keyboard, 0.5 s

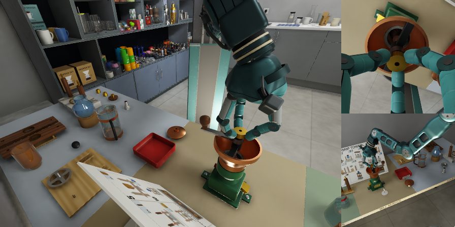R 144 231 264, 0 100 0, -75 0 66, 21, tips 0 -20 150, 15 9 151, -16 10 150. Base. Camera 447, -2 56 83, 100 3 0

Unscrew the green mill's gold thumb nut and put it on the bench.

> r1 s1 q51 x15 thumb 0 -7 4 index 9 5 6 middle -9 5 7
